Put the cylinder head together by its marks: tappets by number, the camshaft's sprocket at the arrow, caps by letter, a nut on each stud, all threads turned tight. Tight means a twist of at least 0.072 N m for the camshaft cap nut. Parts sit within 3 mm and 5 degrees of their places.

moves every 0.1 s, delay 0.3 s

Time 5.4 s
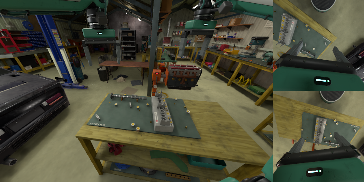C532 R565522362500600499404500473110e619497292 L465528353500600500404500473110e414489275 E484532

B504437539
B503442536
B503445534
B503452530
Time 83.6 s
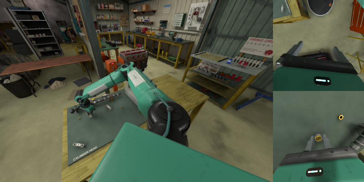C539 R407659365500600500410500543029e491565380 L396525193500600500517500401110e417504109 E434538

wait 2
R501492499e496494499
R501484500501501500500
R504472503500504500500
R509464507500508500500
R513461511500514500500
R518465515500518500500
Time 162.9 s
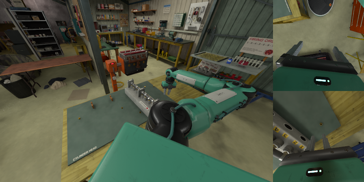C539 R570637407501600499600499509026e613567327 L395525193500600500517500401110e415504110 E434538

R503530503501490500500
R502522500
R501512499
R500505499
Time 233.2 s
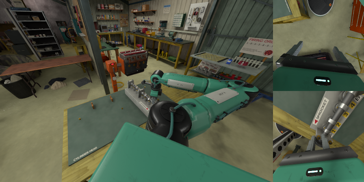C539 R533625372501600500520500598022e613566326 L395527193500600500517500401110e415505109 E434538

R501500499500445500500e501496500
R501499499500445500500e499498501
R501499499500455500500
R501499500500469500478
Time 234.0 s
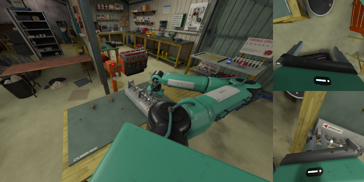C539 R533626372500600500407500538012e613562327 L395527193500600500517500401110e415505109 E434538

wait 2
R501500499500516500500e501504499
R501500499500533500500e500507499
R501500499500546500500
R501500499500552500500e501503499
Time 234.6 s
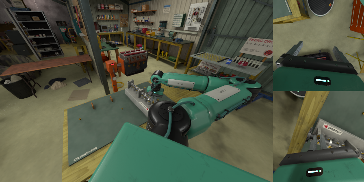C539 R533626372500600500406500535011e613561327 L395527193500600500517500401110e415505109 E434538

R501500499500555500500e499507500
R500500499500557500500
R500500499500557500500e501506499
R501500499500555500500
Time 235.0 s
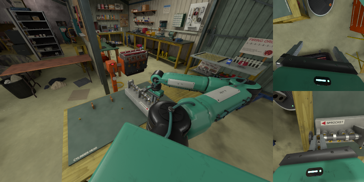C539 R533625372500600499441500581011e613562327 L395527193500600500517500401110e415505109 E434538

R501500499500555500500e501508498
R501500499500556500500e501508498
R501500499500556500500
R501500499500557500500e500506499
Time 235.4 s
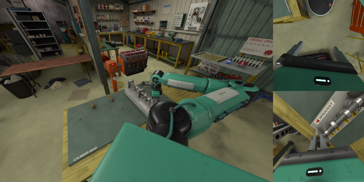C539 R533625372500600499518501598011e613565326 L395527193500600500517500401110e415505109 E434538

R501500499500556500500e498509500
R501500499500556500500
R501500499500556500500e499506500
R501500499500557500500e499507500
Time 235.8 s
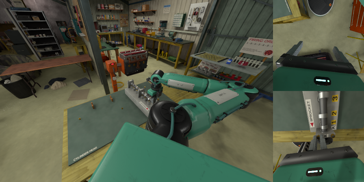C539 R533625372500600499583500555011e614567326 L395526193500600500517500401110e416505109 E434538

R501500499500556500500e498509500
R501499499500555500500
R501499499500548500500e499506500
R501499499500539500500
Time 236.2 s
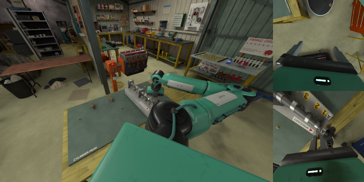C539 R533625372500600500598500478011e613570325 L395526193500600500517500401110e416505109 E434538

R501499499500529500500e499505500
R501499499500522500500
R501499499500516500500
R501499499500510500500
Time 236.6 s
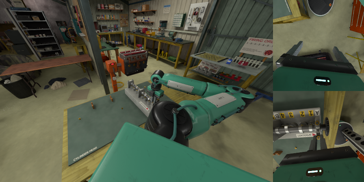C539 R533625372500600500565500424011e613573325 L395527193500600500517500401110e416505109 E434538

R501499499500505500500
hold
hold
R501499499500501500510
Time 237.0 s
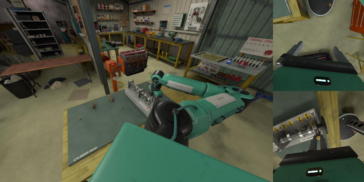C539 R533626372500600500542500409012e613574325 L395527193500600500517500401110e416505109 E434538

hold
R501499499500501500500
hold
hold
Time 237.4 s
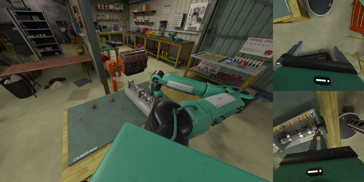C539 R533626372500600500540500408021e613574325 L395527193500600500517500401110e415505109 E434538

R500493499
R499487499500499500500e498502503
R493484501500494500500
R487484503500489500500
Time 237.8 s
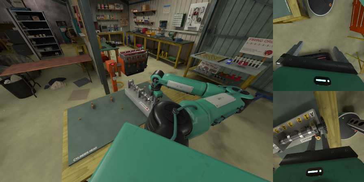C539 R533625372500600500539500408022e613574325 L395527193500600500517500401110e415505109 E434538

R481488505500485500500
R478493506500482500505
R476497506500481500500e485498527
R474499506500480500500e483500528
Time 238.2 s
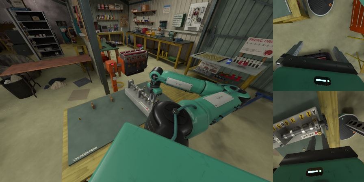C539 R530620373500600500546500411022e611573329 L395527193500600500517500401110e415505109 E434538

R473500507500480500500
R473502507501481501500
R473504506500481501500
R473505507500481500500
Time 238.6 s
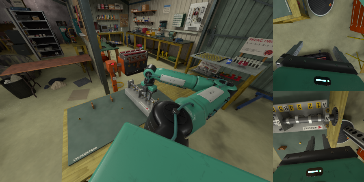C539 R520618376500600499568499427027e605572340 L395527193500600500517500401110e416505109 E434538

R472506507500480500500e476496527
R472507507501481500500e478498524
R472508507501481501500
R473509507500481500500
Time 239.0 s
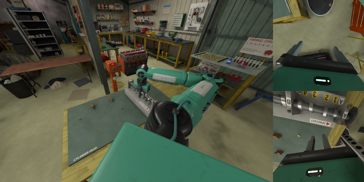C539 R508620379500600499586499449027e597569352 L395527193500600500517500401110e416505109 E434538

R473511507500481500500
R473512506500481500500
R473513506501481501500
R474514506501481501500
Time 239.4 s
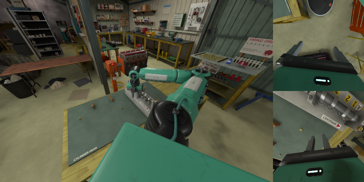C539 R497624382500600500597499474027e587567362 L395527193500600500517500401110e416505109 E434538

R476515506500481501500
R477516506500480500500
R478518505500480500500
R479519505500481500500
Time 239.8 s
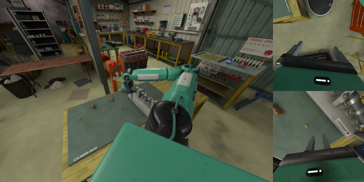C539 R485630385500600500600500502027e576564370 L395527193500600500517500401110e416505109 E434538

R481521504500481501500
R484522504501481501500
R487525503501481500500
R488527502501482500500
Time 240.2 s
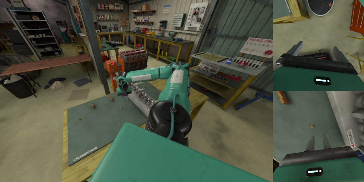C539 R476638388501600499595499530027e565562376 L395527193500600500517500401110e416505109 E434538

R492528501500486500500
R495528500500491501500
R498520500500496501500
R500512499
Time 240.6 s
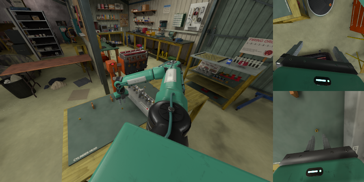C539 R470649390501600500584500555027e556562380 L395527193500600500517500401110e416505109 E434538

R501505499
R501502499
hold
hold
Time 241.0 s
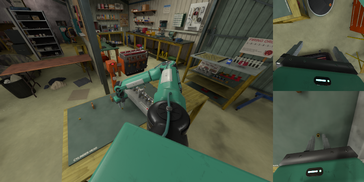C539 R468658390500600500579500562027e552563381 L395527193500600500517500401110e416505109 E434538

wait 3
R501505497
R501510496
R501512497501499500500
R500510498
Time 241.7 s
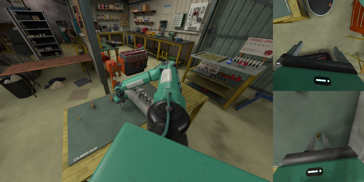C539 R468659390500600500579500562027e552563381 L395527193500600500517500401110e416505109 E434538

R500506498
hold
hold
R501498499500500500473
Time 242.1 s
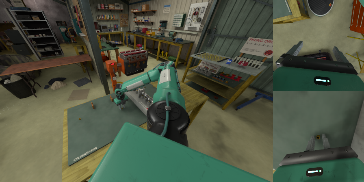C539 R468663389500600500578500562027e550564382 L395527193500600500517500401110e416505109 E434538

hold
hold
hold
hold
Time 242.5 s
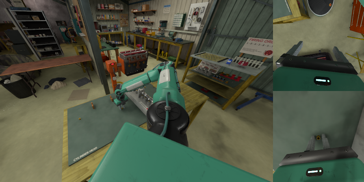C539 R468664389500600500578500562014e550564382 L395527193500600500517500401110e416505109 E434538

hold
R501494499
R501486500
R502474500500497500500
R504463501500494500500
R510455503500489500500
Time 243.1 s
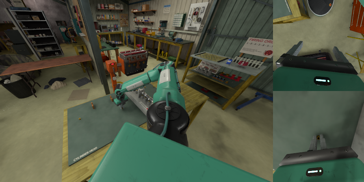C539 R468663389500600500578500562011e550564382 L395527193500600500517500401110e416505109 E434538

R515452506500484500500
R521452509500482499500
R525455512500482499500e528503487
R530458514500482500500e529507485 Le500501502
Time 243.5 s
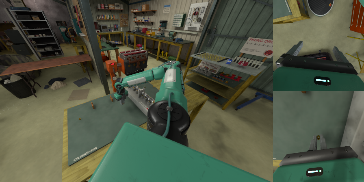C539 R471647391500600500570500571011e557562379 L395527193500600500517500401110e416505109 E434538

R534461516500482500500e529509483
R536465518500482500500
R538471518500482499500
R539477519500482499500
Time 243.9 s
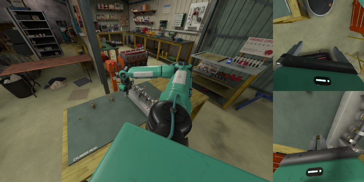C539 R482628396499600501549500587011e570562374 L395526193501600500517500401110e416505109 E434538

R537481519500482499500
R533489516500483499500
R528497513500486500500
R519507508500491500500
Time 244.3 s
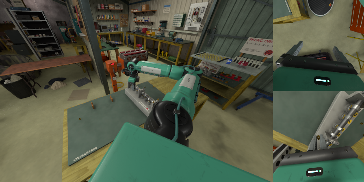C539 R497617404500600500525500597011e581566367 L395527193500600500517500401110e416505109 E434538

R510512504501495500500e503503497
R504512501e501502499
R501509500e501502499
R500505499500500500500
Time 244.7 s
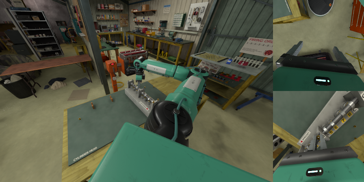C539 R507618409500600500508500600011e586567362 L395527193500600500517500401110e416505109 E434538

hold
R501500498
hold
hold
